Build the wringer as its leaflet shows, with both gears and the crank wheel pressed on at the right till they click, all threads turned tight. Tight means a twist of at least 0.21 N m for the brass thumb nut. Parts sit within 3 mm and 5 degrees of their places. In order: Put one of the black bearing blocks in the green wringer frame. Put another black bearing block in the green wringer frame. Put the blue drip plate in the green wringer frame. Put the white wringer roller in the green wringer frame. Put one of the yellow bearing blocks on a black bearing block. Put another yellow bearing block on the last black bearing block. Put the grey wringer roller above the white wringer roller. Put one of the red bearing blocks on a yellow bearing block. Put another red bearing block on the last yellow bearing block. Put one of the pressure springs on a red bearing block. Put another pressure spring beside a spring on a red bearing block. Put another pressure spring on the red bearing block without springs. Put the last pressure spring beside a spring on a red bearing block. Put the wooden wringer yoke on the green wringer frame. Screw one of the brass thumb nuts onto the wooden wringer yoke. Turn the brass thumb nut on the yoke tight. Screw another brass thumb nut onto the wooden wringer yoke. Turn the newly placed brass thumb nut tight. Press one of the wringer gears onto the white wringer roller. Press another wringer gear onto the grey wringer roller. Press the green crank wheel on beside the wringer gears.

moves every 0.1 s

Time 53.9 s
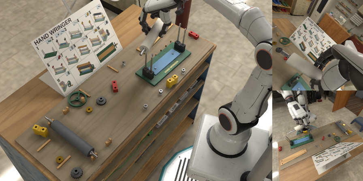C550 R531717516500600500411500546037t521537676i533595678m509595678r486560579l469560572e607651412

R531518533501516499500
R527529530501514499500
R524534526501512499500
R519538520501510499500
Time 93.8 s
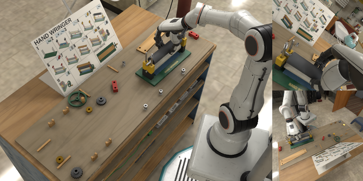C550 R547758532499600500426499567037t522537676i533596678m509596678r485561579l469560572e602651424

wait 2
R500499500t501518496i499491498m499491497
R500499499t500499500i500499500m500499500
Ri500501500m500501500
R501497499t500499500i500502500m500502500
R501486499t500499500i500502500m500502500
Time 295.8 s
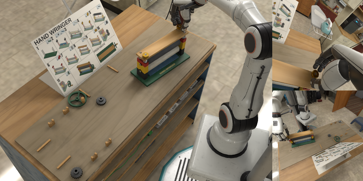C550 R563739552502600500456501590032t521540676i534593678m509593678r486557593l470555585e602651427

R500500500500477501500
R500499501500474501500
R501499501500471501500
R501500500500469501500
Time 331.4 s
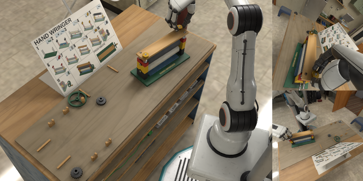C550 R563741552500600500406500466022t522542676i534585678m509586677r486557593l469556584e600664466

Rt504538486i498485494m499484493r500500496
Ri498484494m499483492r500500496l501501496
R499500499500503500500t503536486r500500496
R499500499500513500500r500501496l501501497
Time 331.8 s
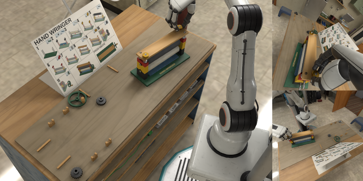C550 R563741552500600500406500466019t522545676i534585677m508585677r486557588l470557579e600664466

R499500498501524500500t503535487i497485495m499484493r500501496l500501497
R499500498501533500500
R499500499501540500500t503533488i497486495r500501496l500501497
R500500499502542500500t506530490i497489496m500486494l500501497
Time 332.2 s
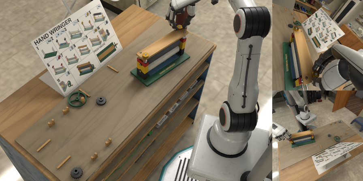C550 R563741552501600498401501513018t515545676i534584677m508585677r486558583l469558575e602657453

R500500499502541500500t511528491i497491497m500487495r499501497l500501497
R500500499502538500500t517526492m500488495r499502498
R500500498502535500500
R499500497502531500500t513525492i498488496r500502499
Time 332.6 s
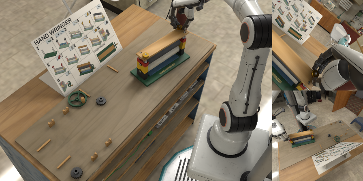C550 R564741553501600498424502565019t517546676i534586678m508585677r486560580l469559572e602652436

R499500497502527500500t511527491i497486495m500488495r500502499
R498501497502524499500t511528491i497485495m500487495
R498501497501523499500t511529490m500487494
R498501498501523500500i497484494
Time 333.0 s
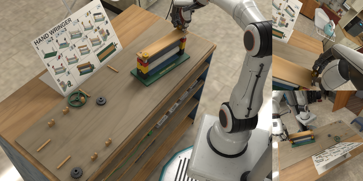C550 R564741552501600499450501587019t518546676i534587678m508585677r486561579l469559572e602651428

R498501498501523500500t512529490
R498501498501522499500
R498501498501522499500
R498501498501523499500
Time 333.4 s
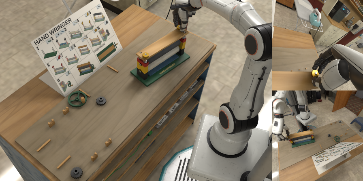C550 R564741552500600499482501598018t518546676i534586678m509585677r486561579l469559572e602651425

R498501498501522499500
R498500498501513500500t513529490m499486494
hold
hold
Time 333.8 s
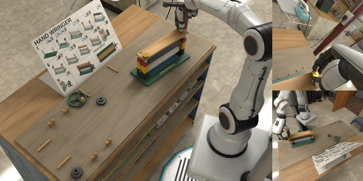C550 R564740552500600500506500600018t518546676i534587678m508585677r486561579l469559572e602651425

R498500499500508499500t514529490
R498500499500518499500
R498501499500525500500
R498501499500530500500
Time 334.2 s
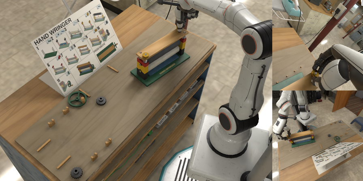C550 R564740552500600500529500596018t520546676i535587678m508584677r486561579l469559572e600651428

R498501499500532499500
R498501499500531499500
R499501499500527499500
R499501499500521499500
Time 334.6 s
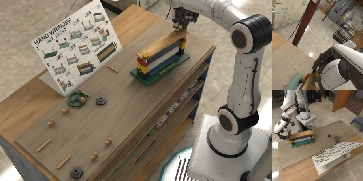C550 R563740552500600501568500574018t521546676i535587678m508584677r486561579l469559572e594653436

R499501500500512499500t512528490i496483494
hold
hold
R500501499499511500500t515528490
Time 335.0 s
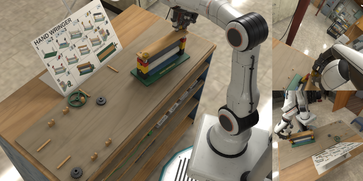C550 R563740552501600501575499567018t519546676i535586678m508584677r486561579l469559572e592653439

R500501499500522500500
R500501499500526500500
R500501499500525500500
R500501499499516499500
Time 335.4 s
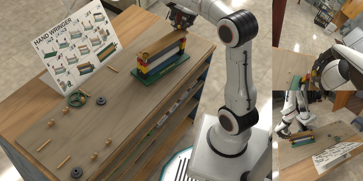C550 R563740552500600501592500538018t520546676i535587678m508584677r486561579l469559572e587657447

hold
hold
R500501499500510500500
R500501499500519500500
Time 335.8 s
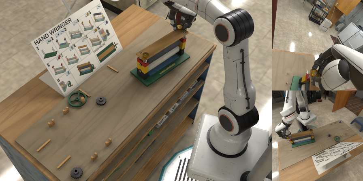C550 R563740552501600500595499532018t520546676i535587678m508584677r486561579l469559572e585658450

R500501499499523500500t515528491
R500501500499521500500
R500501502500513500500i495481493m500491495
Rt515526491i496484494m500492496
